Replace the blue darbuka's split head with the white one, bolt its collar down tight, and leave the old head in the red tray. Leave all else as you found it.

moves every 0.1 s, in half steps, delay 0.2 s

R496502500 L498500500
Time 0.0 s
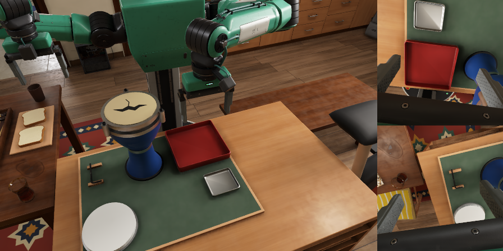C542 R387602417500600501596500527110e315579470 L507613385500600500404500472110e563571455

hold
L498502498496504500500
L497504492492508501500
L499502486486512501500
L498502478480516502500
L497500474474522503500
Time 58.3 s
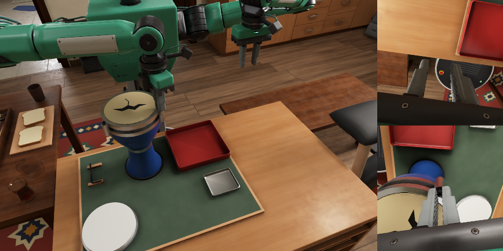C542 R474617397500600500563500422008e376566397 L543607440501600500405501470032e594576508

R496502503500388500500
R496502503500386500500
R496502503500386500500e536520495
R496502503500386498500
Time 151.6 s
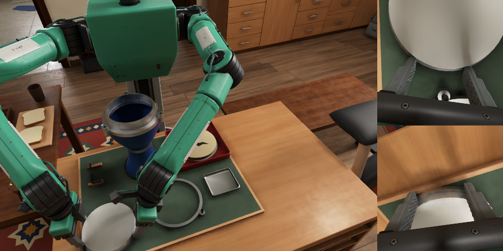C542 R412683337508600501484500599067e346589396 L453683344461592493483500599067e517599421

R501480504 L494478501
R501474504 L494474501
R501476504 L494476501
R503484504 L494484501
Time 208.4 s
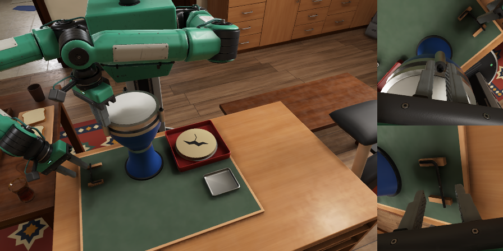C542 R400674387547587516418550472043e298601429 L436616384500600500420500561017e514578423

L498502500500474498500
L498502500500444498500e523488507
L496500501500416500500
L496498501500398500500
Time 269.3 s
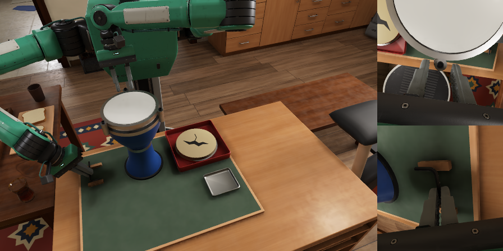C542 R405680389547587517418550472004e301603425 L443618425511594468405500468031e525561432

R494472499 L498512498
R496488501
hold
hold
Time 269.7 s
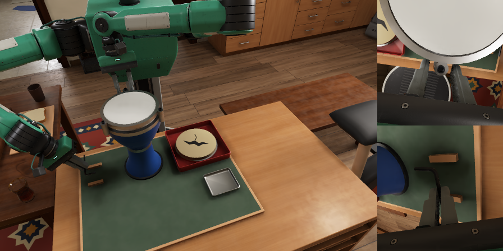C542 R404672389547587516418550472004e299600427 L443622425511594468405500468031e525563431

L498502502500500500469
hold
hold
hold
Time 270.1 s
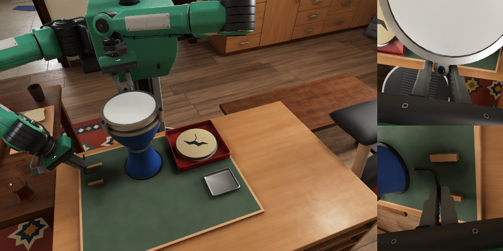C542 R404671389547587517418550472004e299600427 L444623425511594468405500469018e525563431

hold
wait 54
R498500500481464493500e514494484
R498500500460428486500
R496502501451412483500
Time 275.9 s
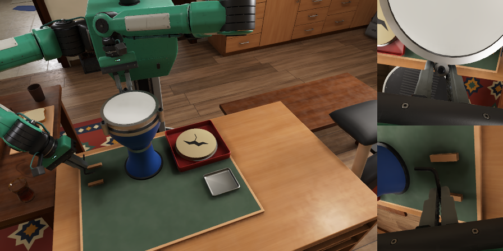C542 R404671389547587517419550469004e299600427 L444623425511594468405501469018e525563431

R496504503451410483500
R498502500451410483500e512504484
R498500500451410483500
R498500500451410483500
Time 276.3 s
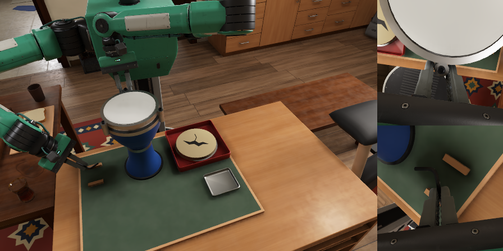C542 R403671389547587517456539419004e299602428 L444623425511594468405501469018e525563431

R496502503451410483500
R496502501451410483500e510500486
R498500500451414481500
R499488496461438479500
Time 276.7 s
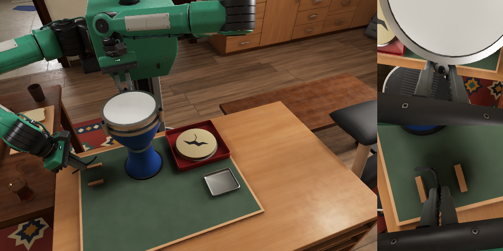C542 R403671389546587517530503405004e299604428 L444623425511594468405501469018e525563431

R499472494473462478500
R496446486478474477500
R495422480478476477500
R497406476478478477500
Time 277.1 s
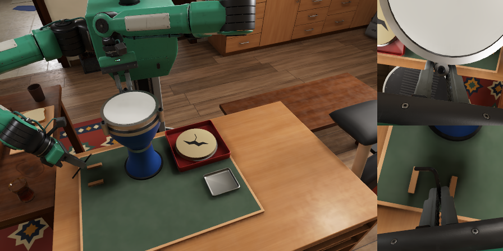C542 R404666388553584515563473427004e297604430 L444623425511594468405501469018e525563431

R502398473477478477500
R512398470477478477500e510480486 Le529504508
R520400471475478477500e519478475
R528400468475480477500
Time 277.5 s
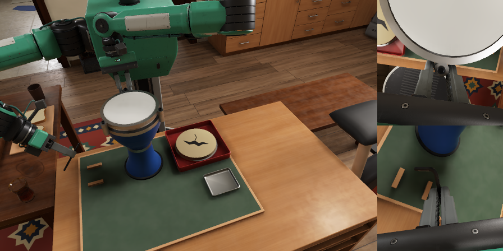C542 R404649383563577511567454442004e294603434 L444623425511594468405501469018e525563431

R532400467473482478500
R534400467473482478500
R536402469471484480500
R541410474471484480500e534480459
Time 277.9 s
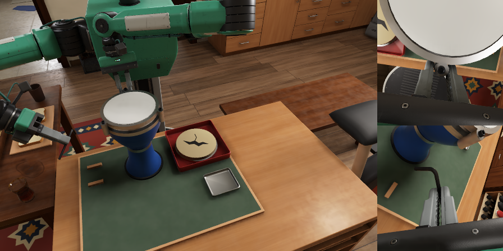C542 R411624375574567507565432466004e296600431 L444623425511594468405501469018e525563431

R548422481471484478500e536482458
R562448497471486478500
R572472512471488482500
R567494519480492489500
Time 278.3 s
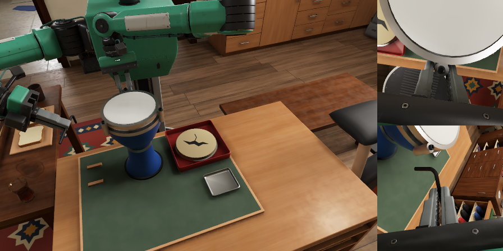C542 R421606369583556504556418489004e301597425 L444623425511594468405501469018e525563431

R553508519
R528514512
R509512507
R498508502
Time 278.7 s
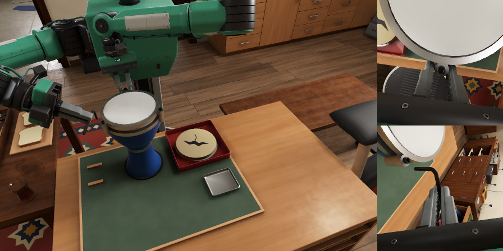C542 R434605373586551502551414502004e306598420 L444623425511594468405501469018e525563431

hold
hold
hold
hold
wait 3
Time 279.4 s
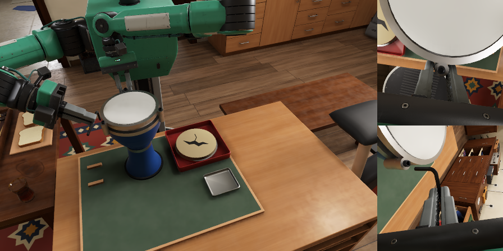C542 R435606373586551501551414502004e307599419 L444623425511594468405501469018e525563431

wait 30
R496502503500506500500
R492504503500514498500
R488506504500522498500
R487506506500528498500e495474509
R487506508500532500500e492468511
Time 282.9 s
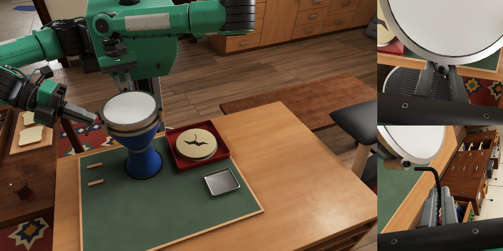C542 R435607373586551497551414499004e306598420 L444623425511594468405501469018e525563431

R487508508500532500500e499468506
R487508508500532498500
R489508508502528498500
R491506505502520498500
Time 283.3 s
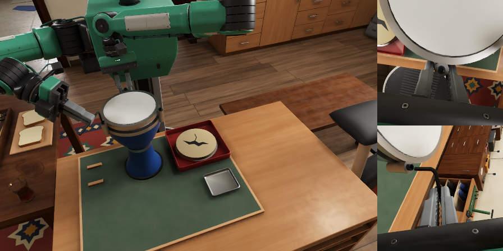C542 R433608374583551478549414488004e301594426 L444623425511594468405501469018e525563431

R492506503500512500500
R494506501500508500500
R494508501500506500500
R494508501500506500500
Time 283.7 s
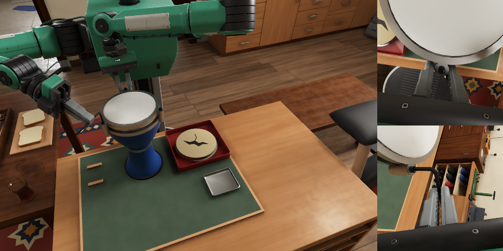C542 R431609375579550465546413480004e299592428 L444623425511594468405501469018e525563431

R494508503500506500500
R494506503500506500500
hold
hold
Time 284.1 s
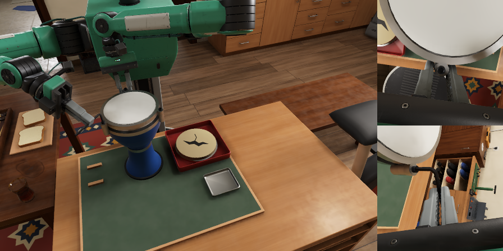C542 R431610375578550461544413478004e299592429 L444623425511594468405501469018e525563431

hold
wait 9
R496508499510496497511
R497510496518492495500
R497508496517494504500
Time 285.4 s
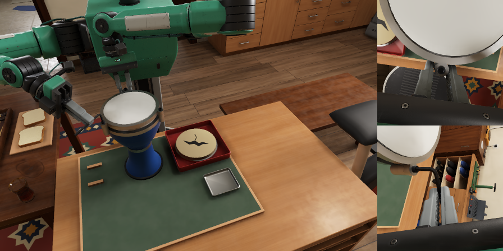C542 R431610375577549460544413478004e299592429 L444623425511594468405501469018e525563431

R498502498512496514500
R496502501511498523500
R496504501512498529500
R496504503515496532500e558450451
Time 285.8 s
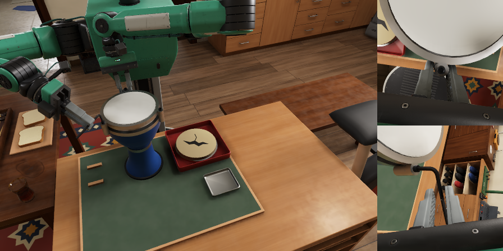C542 R431611374577555469547417470015e300592427 L444623425511594468405501469018e525563431

R496504503515496534500
R496502501515498536500
R496504501515498536500
R496502503517496534500
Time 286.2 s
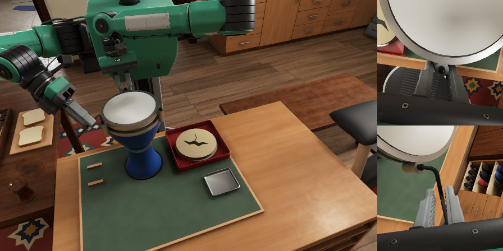C542 R431612375563574477565433463015e307585421 L444623425512594468405501469018e525563431

R496504503517496534500
R496504503515496534500
R496504503515498536500
R494502503515498536500
